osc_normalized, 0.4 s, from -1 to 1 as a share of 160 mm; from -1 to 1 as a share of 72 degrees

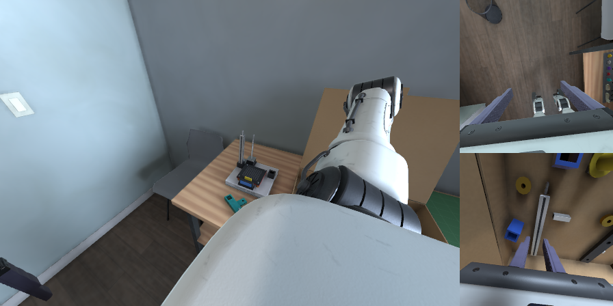R -11 -715 48, 41 1 -91, -2 100 0, 34. L 479 95 192, 0 0 -100, 0 -100 0, 128. Base. Head -60 34. Camera 114 -77 591, 41 -72 -57, -87 -50 0

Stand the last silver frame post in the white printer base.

[-0.003, -0.001, -0.131, 0.000, 0.000, 0.000, 0.47, 0.000, 0.000, 0.000, 0.000, 0.000, 0.000, -1.00, 0.000, 0.000, 0.000, 0.000, 0.000]
